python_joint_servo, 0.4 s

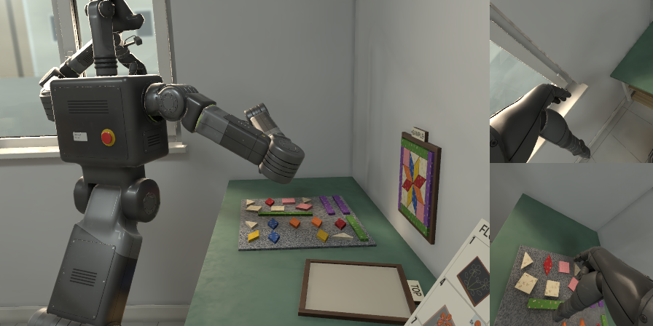R joints -3 62 3 132 45 -78 37, 371 -344 183, 0 0 -100, 100 -4 0, 72, tips 15 -12 123, 15 106 124, 6 43 75, -10 40 66, -21 39 60. L joints 103 50 -57 119 83 -109 64, 388 199 478, 0 0 -100, -100 0 0, 96, tips 15 12 123, 21 -106 124, 4 -106 125, -13 -107 122, -28 -104 102. Torso joints 365. Base. Camera -929 -822 527, 89 39 -23, 39 -92 -4
right.servo_j([-0.052, 1.080, 0.054, 2.299, 0.792, -1.368, 0.654])
right.gripper.move(0.072)
right.move_thumb(0.015, -0.012, 0.123)
right.move_index(0.015, 0.106, 0.124)
right.move_middle(0.006, 0.043, 0.075)
right.move_ring(-0.010, 0.040, 0.066)
right.move_little(-0.021, 0.039, 0.060)
left.servo_j([1.804, 0.873, -0.999, 2.082, 1.450, -1.906, 1.115])
left.gripper.move(0.096)
left.move_thumb(0.015, 0.012, 0.123)
left.move_index(0.021, -0.106, 0.124)
left.move_middle(0.004, -0.106, 0.125)
left.move_ring(-0.013, -0.107, 0.122)
left.move_little(-0.028, -0.104, 0.102)
torso.move(0.365)
base.move(0.000, 0.000, 0.000)

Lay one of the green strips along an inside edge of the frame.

right.servo_j([-0.080, 1.095, 0.099, 2.297, 0.819, -1.361, 0.640])
right.gripper.move(0.059)
right.move_thumb(0.015, -0.001, 0.124)
right.move_index(0.015, 0.096, 0.125)
right.move_ring(-0.011, 0.040, 0.067)
right.move_little(-0.021, 0.038, 0.060)
base.move(0.000, 0.000, 0.001)
